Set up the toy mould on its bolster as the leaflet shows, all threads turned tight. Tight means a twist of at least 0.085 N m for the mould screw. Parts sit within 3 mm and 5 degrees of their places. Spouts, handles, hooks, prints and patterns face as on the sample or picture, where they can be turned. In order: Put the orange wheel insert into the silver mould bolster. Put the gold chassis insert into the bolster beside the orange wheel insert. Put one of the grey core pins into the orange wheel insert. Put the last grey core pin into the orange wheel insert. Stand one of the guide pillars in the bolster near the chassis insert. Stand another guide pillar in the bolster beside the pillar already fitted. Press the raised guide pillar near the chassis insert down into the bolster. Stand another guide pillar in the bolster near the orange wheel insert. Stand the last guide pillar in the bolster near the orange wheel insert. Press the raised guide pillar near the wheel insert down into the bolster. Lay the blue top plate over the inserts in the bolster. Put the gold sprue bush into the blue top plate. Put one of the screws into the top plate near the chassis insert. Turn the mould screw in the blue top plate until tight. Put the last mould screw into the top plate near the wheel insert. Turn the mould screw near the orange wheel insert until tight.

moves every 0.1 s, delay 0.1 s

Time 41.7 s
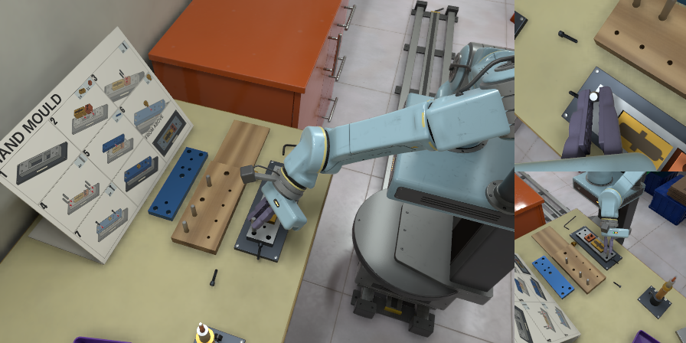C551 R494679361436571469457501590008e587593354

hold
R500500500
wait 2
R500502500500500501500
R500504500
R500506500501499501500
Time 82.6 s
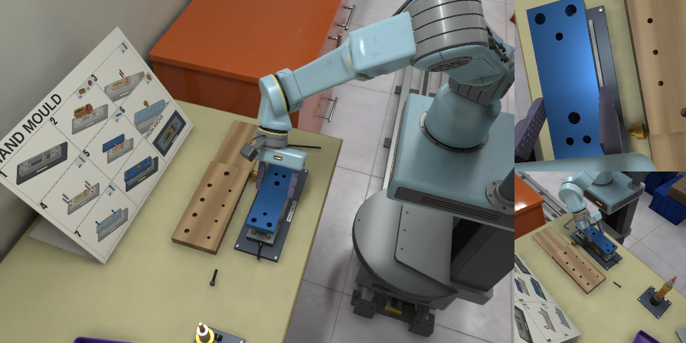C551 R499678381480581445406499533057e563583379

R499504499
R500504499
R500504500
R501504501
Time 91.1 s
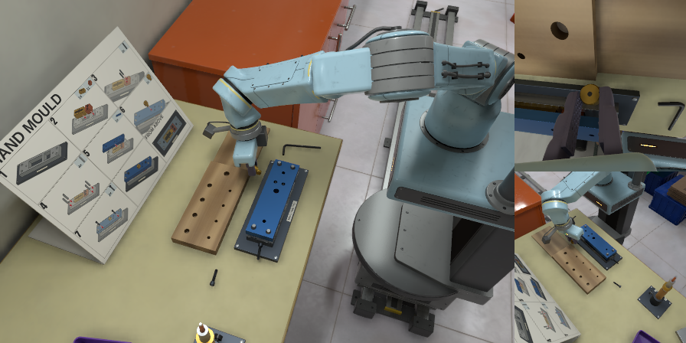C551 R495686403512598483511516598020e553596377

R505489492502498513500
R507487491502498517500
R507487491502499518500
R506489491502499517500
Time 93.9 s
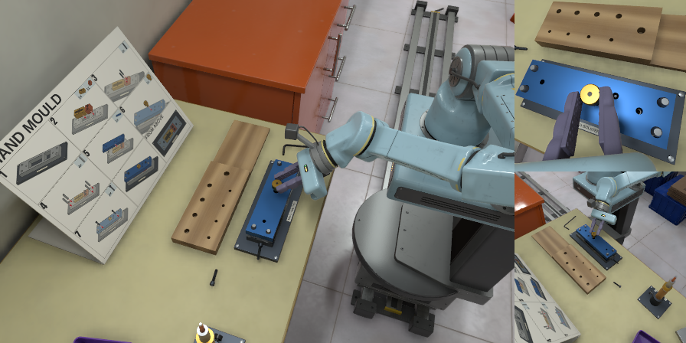C551 R507677385418557491490501600020e605617338

R500505499
R500505500
R500505500
R500506500
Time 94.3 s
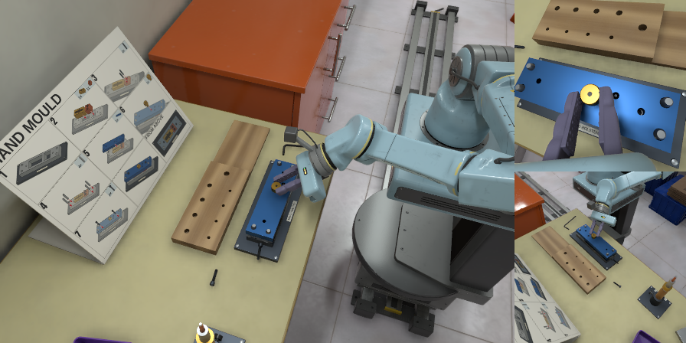C551 R507679385418556491490501600020e604619337

R500506500
R500507500
R500507500
R499508500
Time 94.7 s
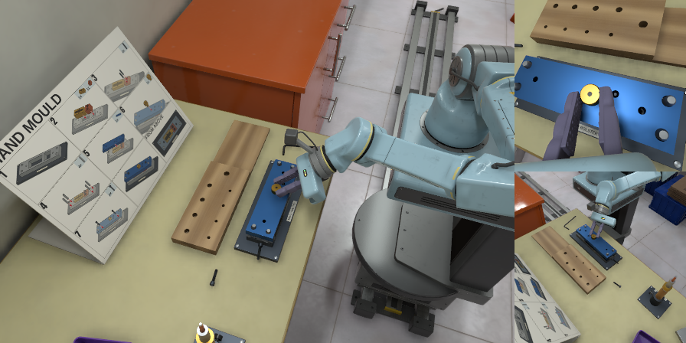C551 R507680385418556491490502600020e604621337

R500507500
hold
hold
R500504500501500498510
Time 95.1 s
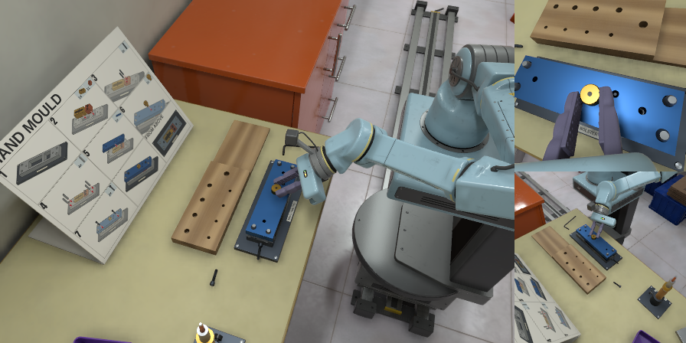C551 R507680385417555491490502600020e604622337

R500501501501500498508
R499499501
R499498502
hold
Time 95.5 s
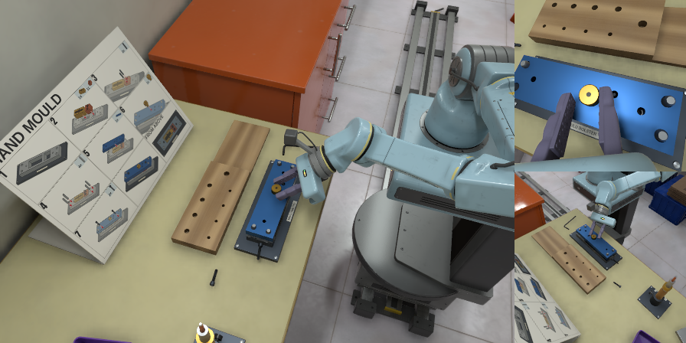C551 R507680385418556491490501600028e604620337

hold
hold
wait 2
R500497500
R500494500
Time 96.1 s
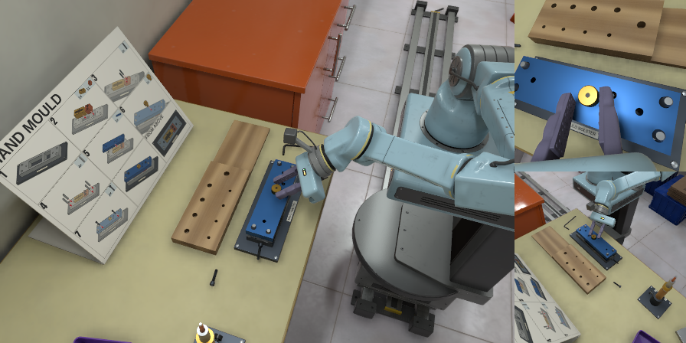C551 R507680385418557491490501600028e604619337

R500492500
R500491499500499499492
R497493495502497498500
R493496490504494496500
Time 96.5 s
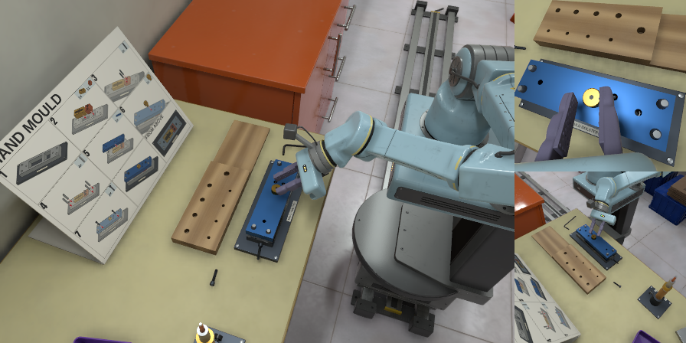C551 R507676385419558490488500599020e604614339

R489497484506490493500
R487496479507488491500e489475512
R486496478508487490500e488475513
R486497477509486490500e485474516
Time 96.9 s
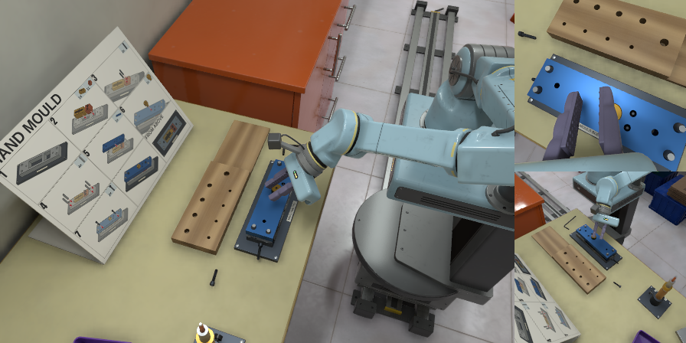C551 R501675376429569484471492596020e599605343

R485499478509486490500e483476516
R486501477509486490500e482482515
R486503478509486490500e481489513
R486504478508486490500e480495510
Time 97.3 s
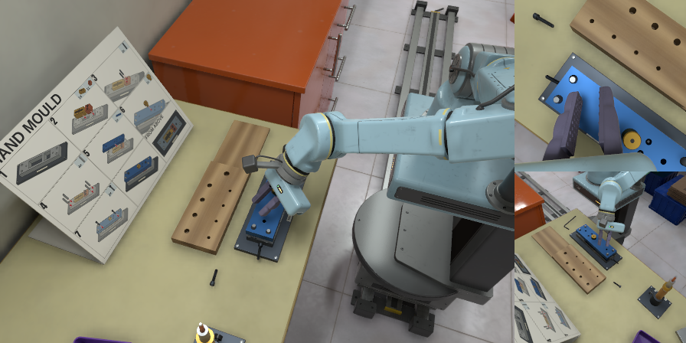C551 R495675367444580481450485586020e592597350

R486506479508486490500
R486506479509486490500
R486506479509486490500
R486506478509486490500
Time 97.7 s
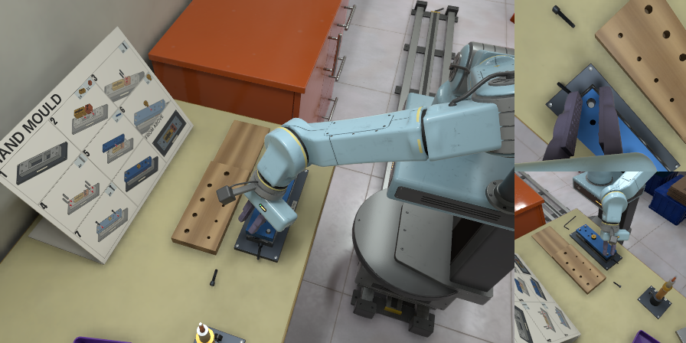C551 R489677357460590482431484571020e583599352

R486505479509486490500
R486505478509486490500
R486506480508487491500
R486508480508486490500
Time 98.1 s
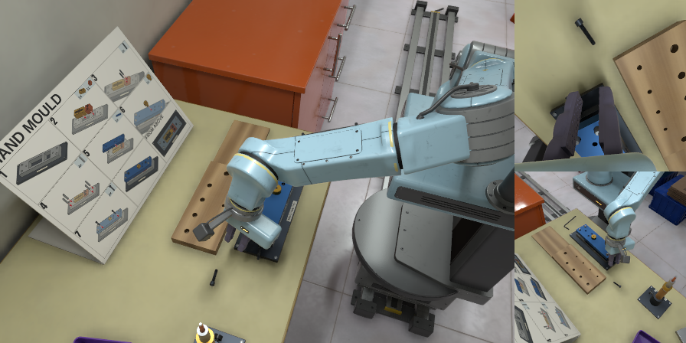C551 R483680348477597489416487553020e573606354

R486511480509486490500
R486514480509486491500
R488513481507488492500
R489511484506490493500
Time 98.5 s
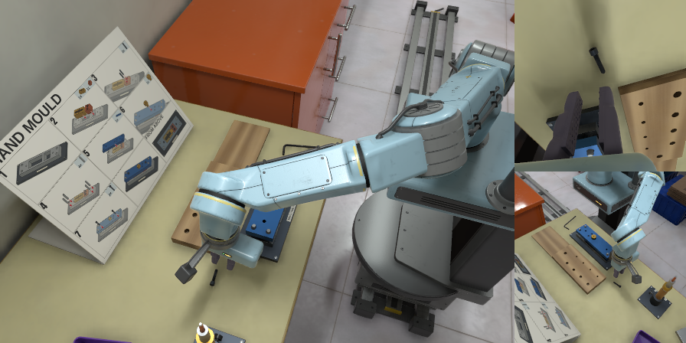C551 R477685340492600498406493534020e559619359

R490510486505491494500
R492508489504493495500
R493505491503494496500
R495504493502495497500
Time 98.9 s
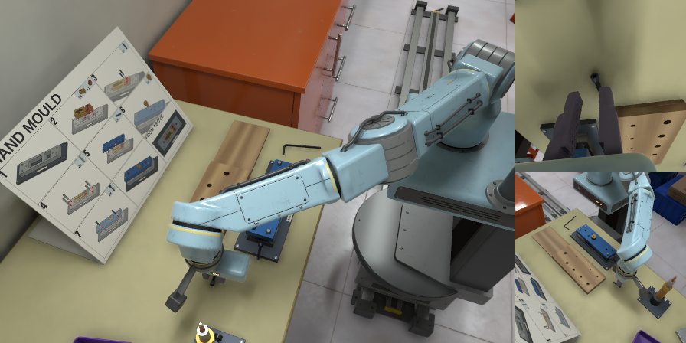C551 R473688335500600505403499524020e547632367

R498503496
hold
R500500499500500500500
hold
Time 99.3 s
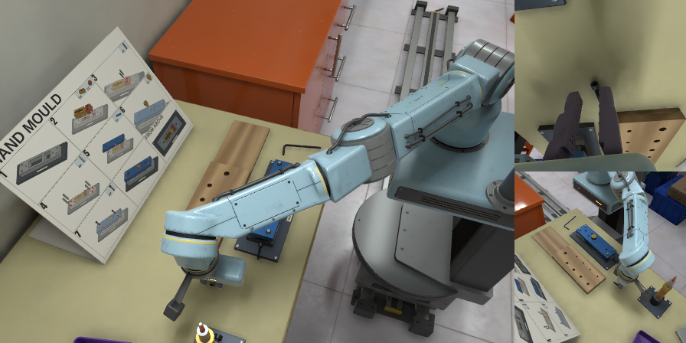C551 R473689334502600506402500521020e544636370

R500500501
hold
hold
R499505500
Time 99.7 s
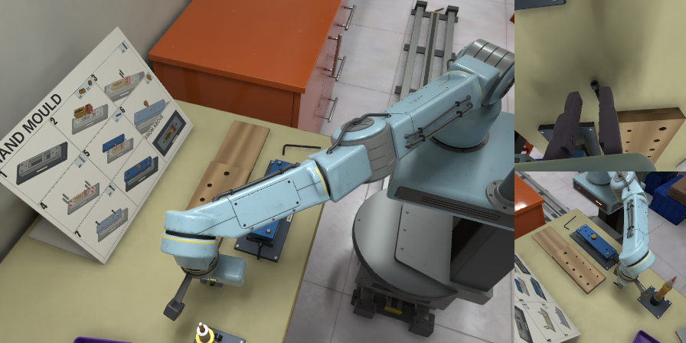C551 R473689334502600506402500521020e544636370

R499508499501500500500
R500511499
R502510500
R503507500
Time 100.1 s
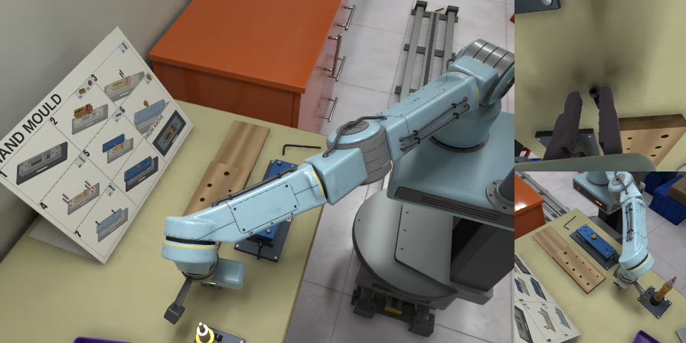C551 R473693334502600507402500521020e544638370

R502504499
hold
hold
R500500500500500500480
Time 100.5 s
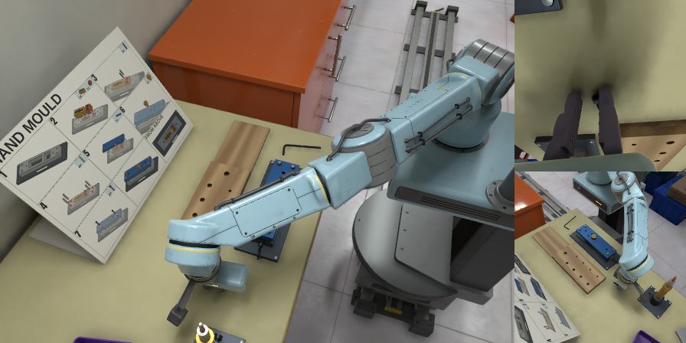C551 R474694334502600507402500521020e545638369

hold
hold
hold
hold
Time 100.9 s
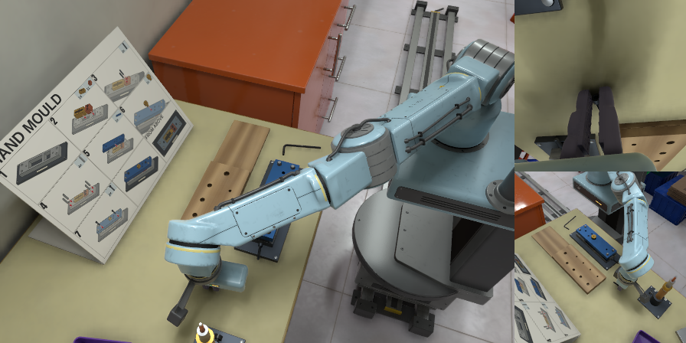C551 R474694334502600507402500521009e545638369

hold
hold
hold
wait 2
Re500496502
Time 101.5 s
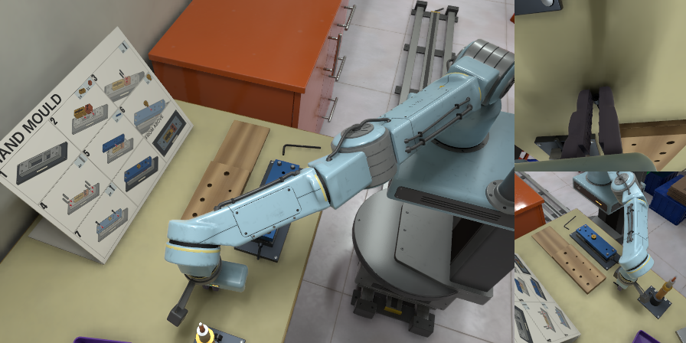C551 R474694334502600507402500521008e545638369

hold
Re499495503
hold
Re498495504
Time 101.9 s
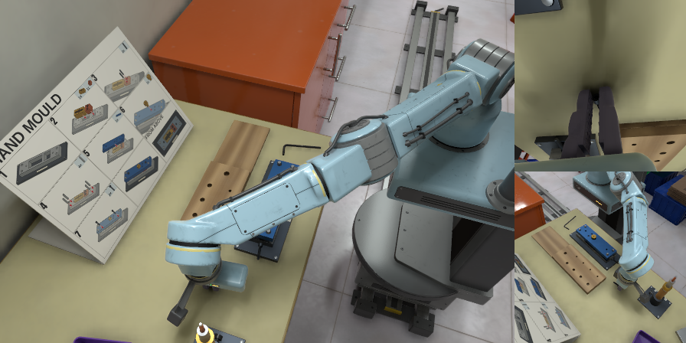C551 R473694334501600507402500521008e544636370

hold
Re498496505
hold
R500498500
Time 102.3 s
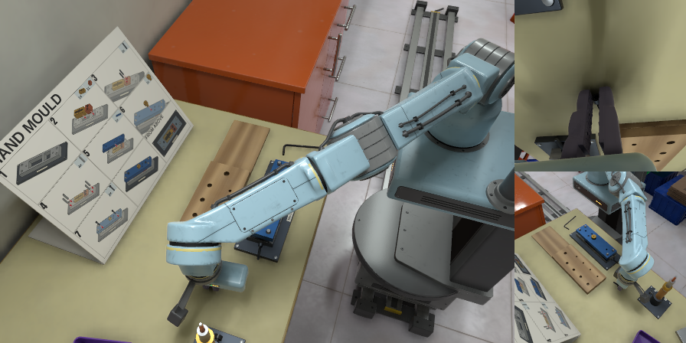C551 R473694334501600507402500521008e543635371

R501496499e499495504
R500493500
R500490500
R501490500499501501500
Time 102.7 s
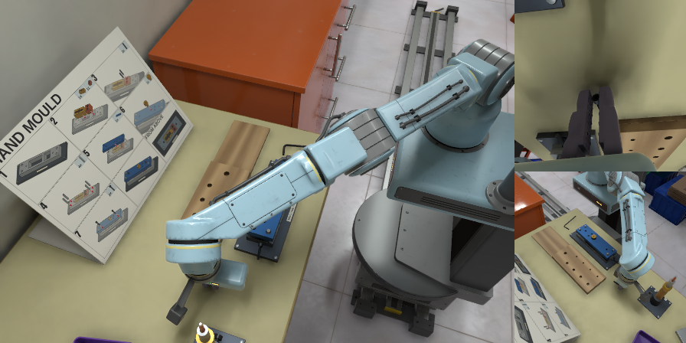C551 R473691334501600507402500522008e542633372

R502492502497502503500
R504493504495504505500
R506493505494505506500
R507492506492506508500
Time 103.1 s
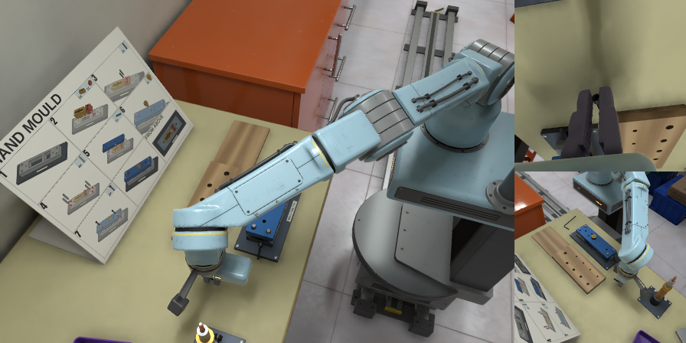C551 R475688335495600500404495527008e548617370

R507490508491508509500
R509488508490509510500
R509488510489510511500
R509488511488510512500
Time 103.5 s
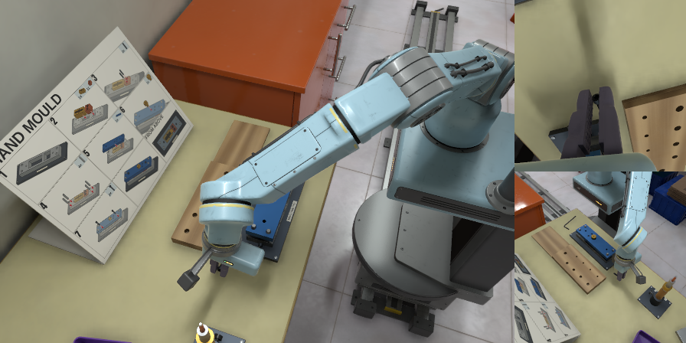C551 R478684339479597487410486541008e557598372

R509490511489510512500
R509491510489510512500
R509492510489509512500
R508493511488509512500
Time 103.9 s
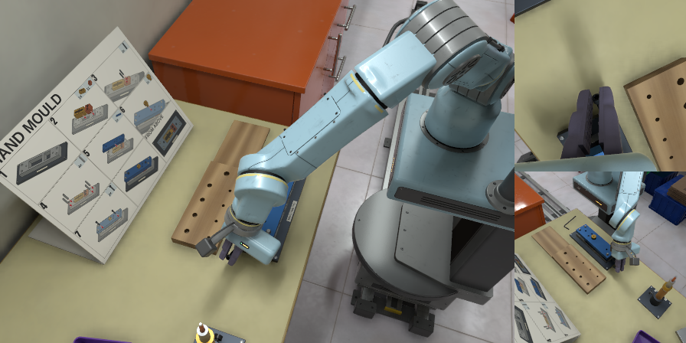C551 R482680343460588475420479556008e563584379

R508493511489509512500
R508492511489509511500
R508492510489509511500e483488544
R507491510489509512500e485493538
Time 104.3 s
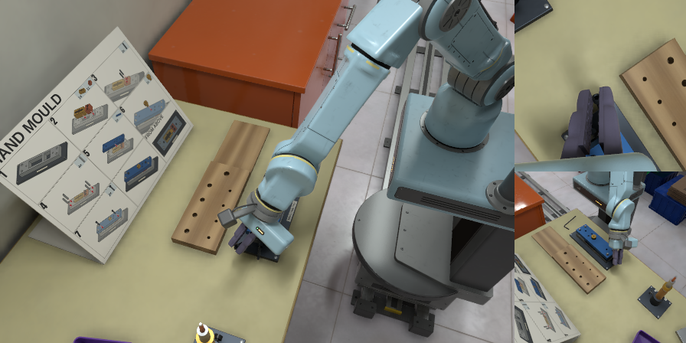C551 R486677348442575469433477570008e558576396

R509491509489509512500e487497532
R509490511488510512500e490499524
R509491511488510512500
R510491511489509513500
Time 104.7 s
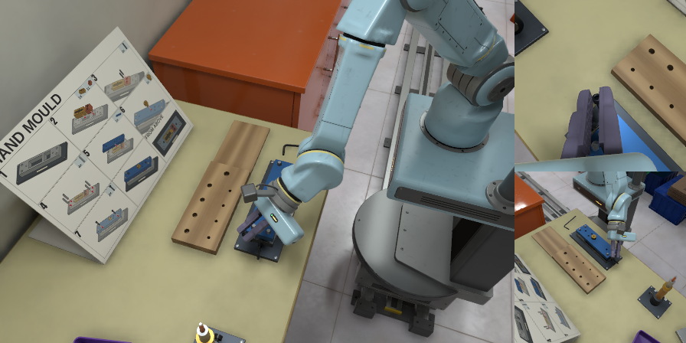C551 R490673353426558467448480583008e553575407

R509493511489509513500
R509494511488510512500e488511507
R509496512488510512500e481516512
R508497512490509511500e479519512
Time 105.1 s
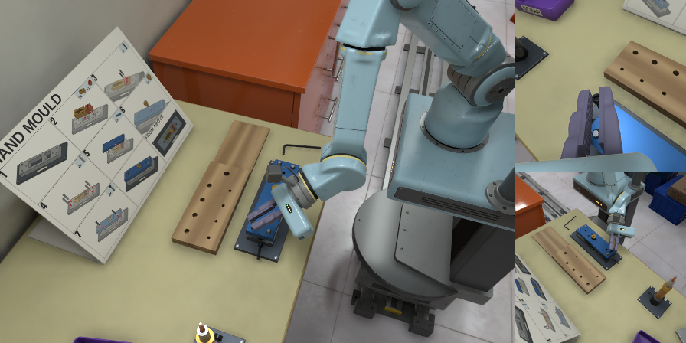C551 R495670358412538470463488592008e549579410

R508499509492508509500e474525518
R507500508492507509500e464539531
R506500509492506508500e459552542
R506500508493506508500e460563545
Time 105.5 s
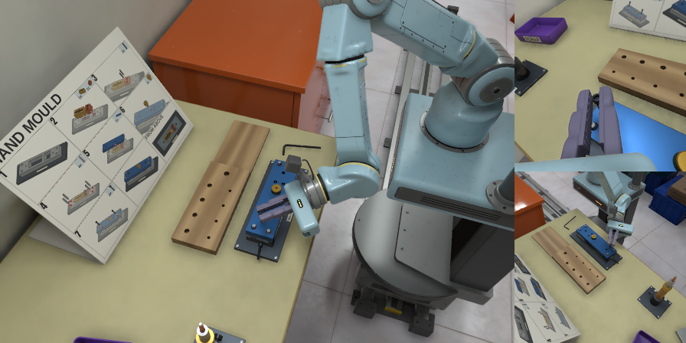C551 R498670361406523476474496597008e535594423

R505500507494506507500e467566539
R502504506496504505500e478555527
R501505504498502503500e487540517
R501506501499501502500e492528509
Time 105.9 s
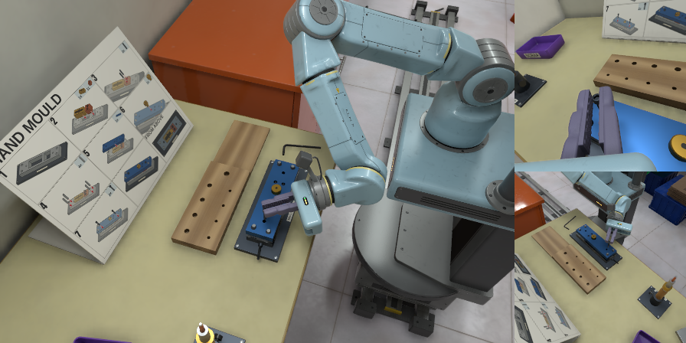C551 R500671364403515481480500598008e525617436

R500505500e496517504
hold
hold
hold
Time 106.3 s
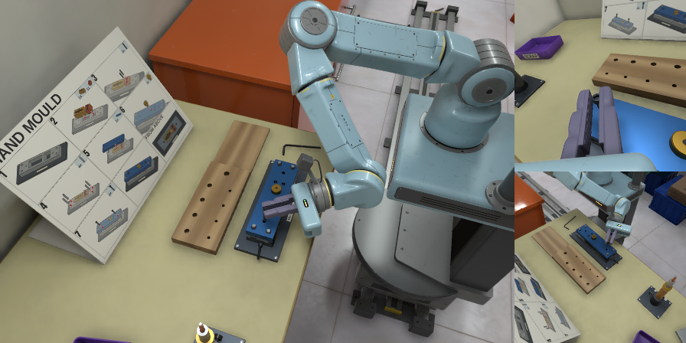C551 R500672364403514481481501598008e523621437

R500501500
R499503501501500499500e498508505
R499505502e497513508
R499506502e497514507
R500505501e498514505
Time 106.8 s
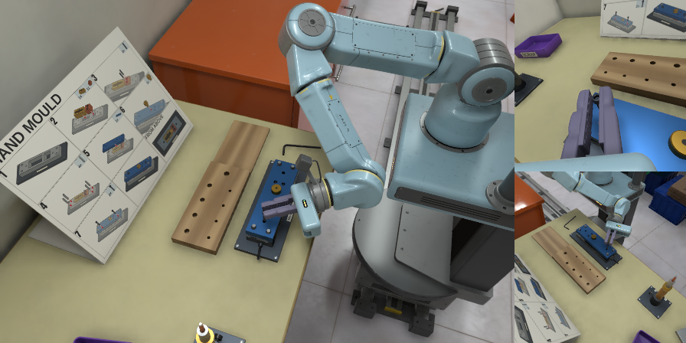C551 R500673364403515481481500598008e523625439

R500505500e498515504
R500506500e498517504
R500506500e498517505
R500506500e498516505
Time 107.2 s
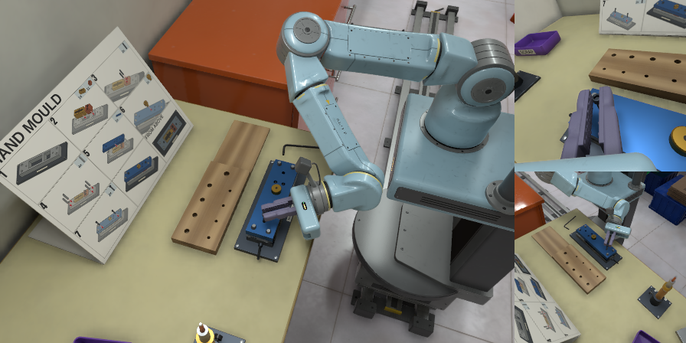C551 R500676365403515481481500598008e522632441

R500506500e498516506
R500505500e499515504
R500506500e499515505
R500505500e500516504
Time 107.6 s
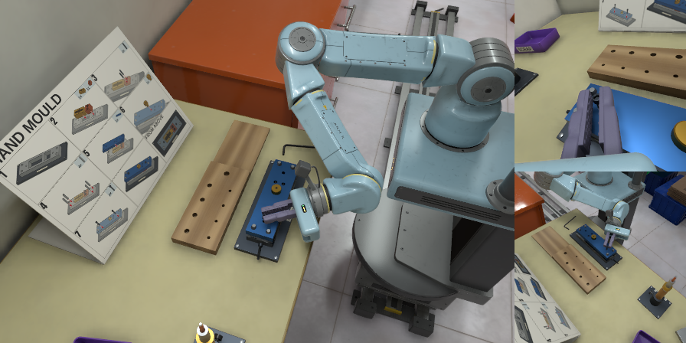C551 R500678364403515481481500598008e521639443

R500505501e500514504
R500504500e500512503
hold
hold
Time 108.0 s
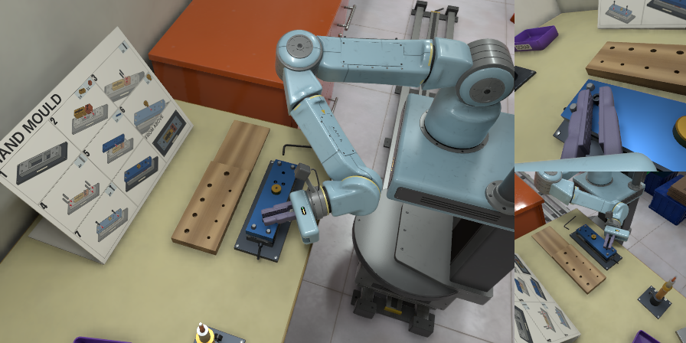C551 R500680365403515481481500598008e521644445

hold
R500500500500500500510
R499500500500500500508e500506503
Re500508503
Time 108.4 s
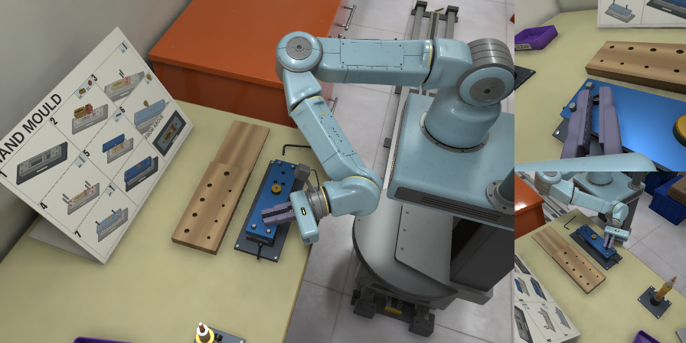C551 R500680365403515481481500598016e521645445

hold
R500500500
R500499501e501507503
R500498501e501509505
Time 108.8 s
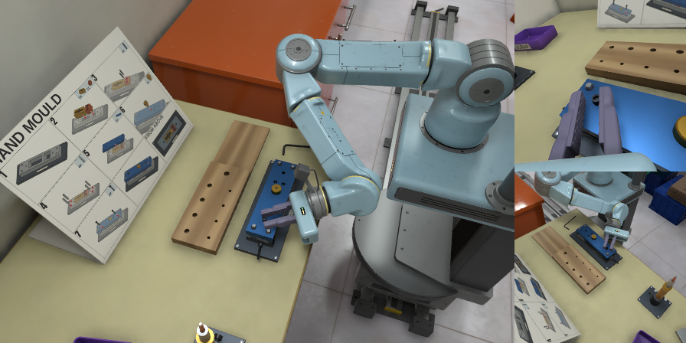C551 R500680365403515481481500598016e521647446

hold
hold
hold
hold
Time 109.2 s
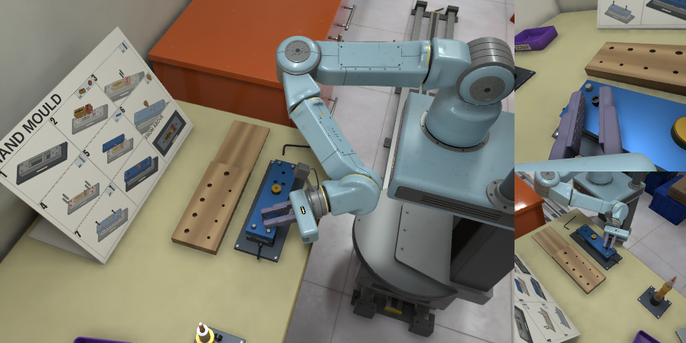C551 R500680365403515481481500598016e521648447

R500500501501500496497e501506505
R500500501502500491500e502509507
R500500500503500487500
R500500500503500484500
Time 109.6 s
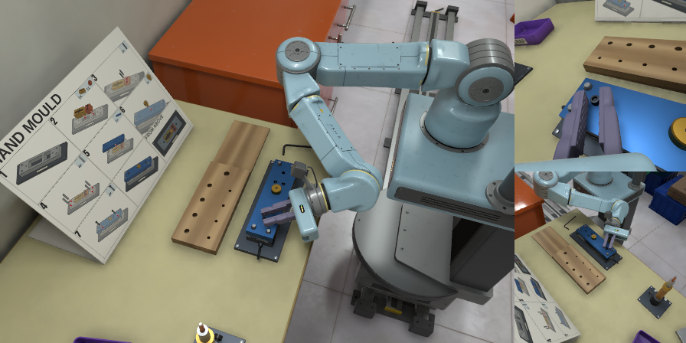C551 R500680365405527482481499598013e522649449

R501501500503500482500
R501501500504500481500
R501500500504500481500
R500500500503500481500e502477502
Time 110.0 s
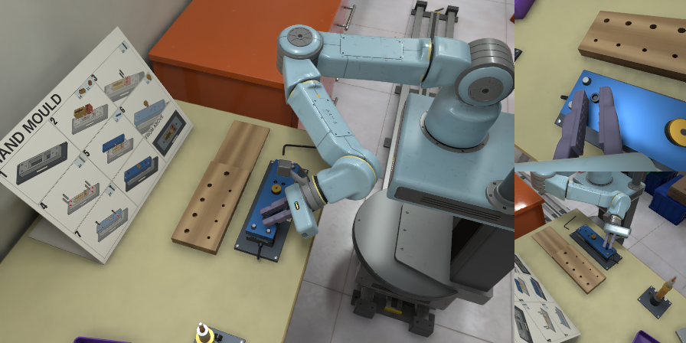C551 R500680365416552484481499598013e522641451

R500501500503500481500
R501500500504500481500e501488504
R501500501504500481500
R500501500503500481500
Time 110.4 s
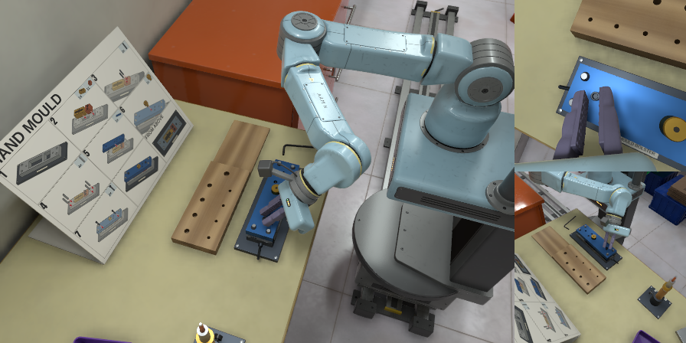C551 R500680365434574488481500598013e522634452

R500501500503500482500
R501500500504500482500e500496497
R501500500504500481500
R500501500504500481500
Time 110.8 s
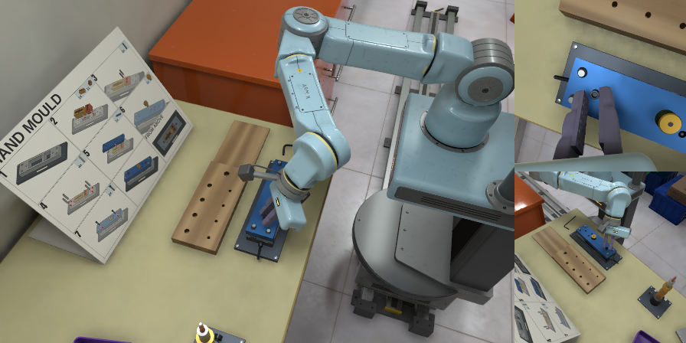C551 R501681365458590492481500598013e523632450

R500500500504500482500e499498492
R501500500503500482500
R501501500503500481500
R500500500504500482500
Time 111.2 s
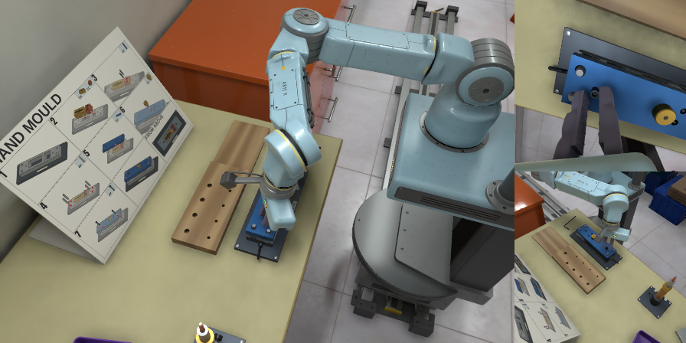C551 R501681365484599497481500598013e522630447

R500500500503500485500e499499489
R501500500502500490500
R500501500501500495500
R500500500
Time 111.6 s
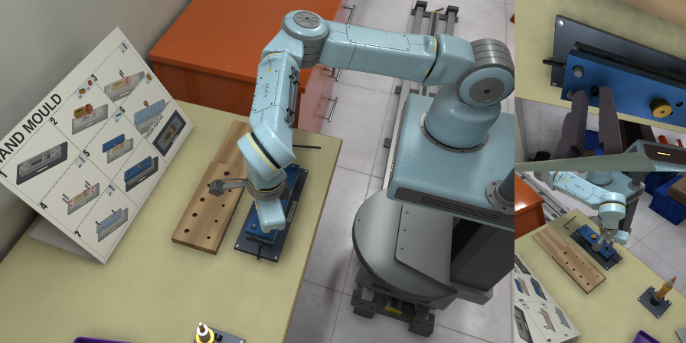C551 R501681365500600500481500598013e522630444

hold
hold
R499501501500495500500
R499502501500486500500
R498502500500468500500e497520498
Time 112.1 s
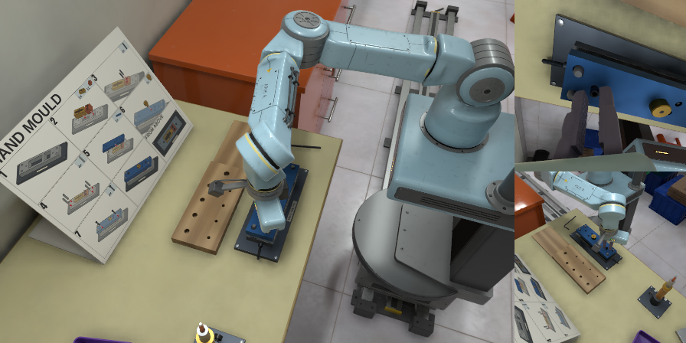C551 R501681365500600500475500597013e522631444

R497501499500451500500e497528498
R497501498500443500500e497531494
R498500498500441500500
R498500497500441500500e499526491
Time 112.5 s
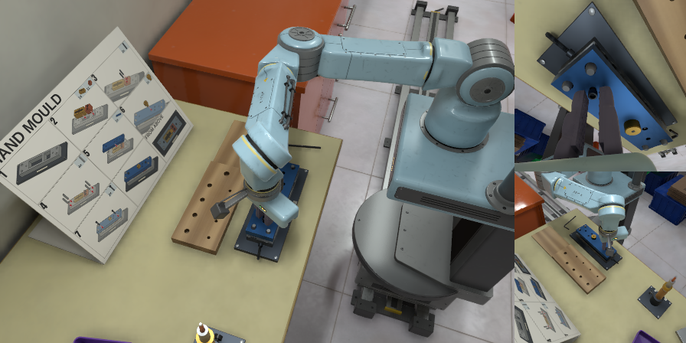C551 R500681365501600500417501556013e521643442

R499501497500441500500e500531490
R500500496500441500500
R500499497500442501500e501522488
R501501497500440500500e502525488
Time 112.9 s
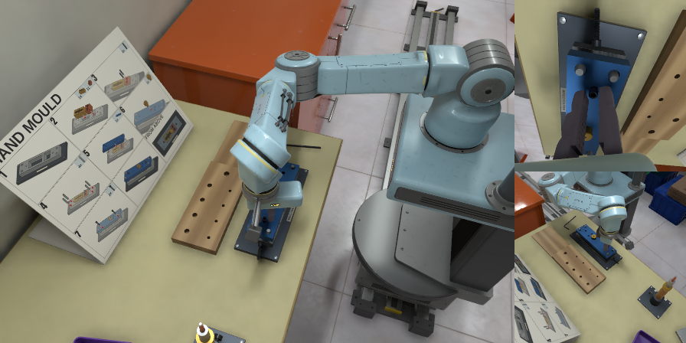C551 R499681364501600500404500472013e521655438

R501501497500441500500
R502500498500442501500e503520489
R503500498500442500500
R503501498500445500500e503515491
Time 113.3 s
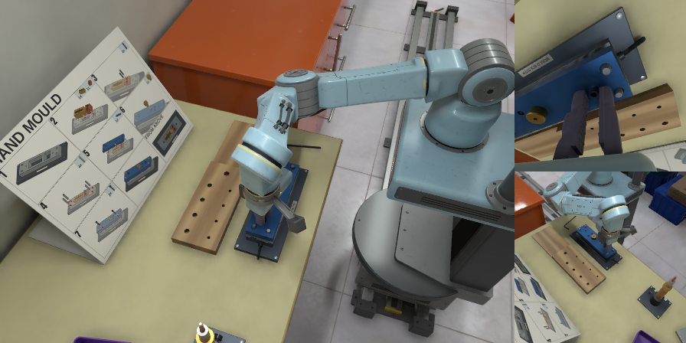C551 R500681363501600500461500408013e522663433

R503500499500448501500
R503500501500449500500
R503500501500449500500
R503500501500448500500
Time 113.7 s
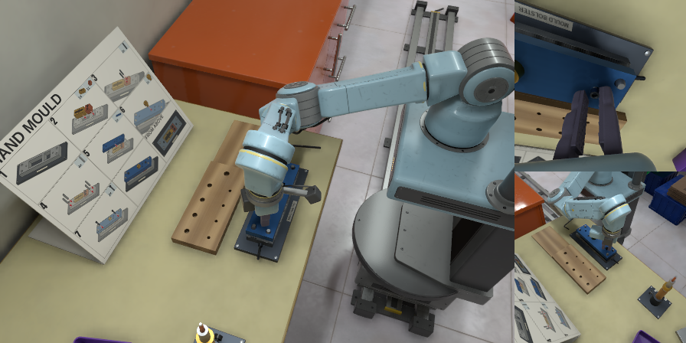C551 R501681362501600500538500408013e523666432

R502500502500448500500
R502500502500449501500
R501500502499451501500
R501500503499451500500
